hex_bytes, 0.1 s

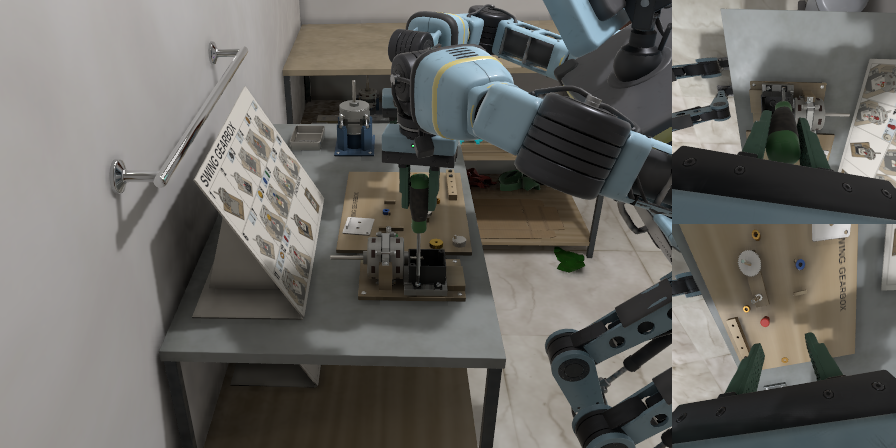R 134 595 1320, 0 100 0, -100 0 7, 52. L 115 528 958, 1 100 0, -96 1 27, 32. Base. Camera 721, -2 51 86, 100 3 0

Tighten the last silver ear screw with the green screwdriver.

80080080080080080087D80980F82A800800800FFF800800800
